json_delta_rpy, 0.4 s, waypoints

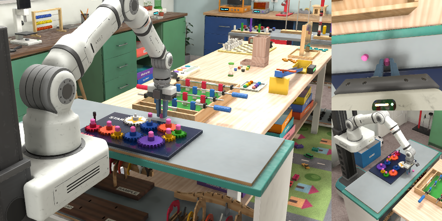R 709 40 40, 0 0 -100, 0 -100 0, 17. Base. Camera -703 -770 637, 82 46 -34, 49 -87 0

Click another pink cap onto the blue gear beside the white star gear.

{"arm": {"position": {"x": -66.6, "y": -10.5, "z": 57.0}, "rotation": {"roll": 0.0, "pitch": 0.1, "yaw": 0.0}, "grip": 0.00}, "base": {"forward": 0.1, "left": 0.0, "turn_left": 0.0}}
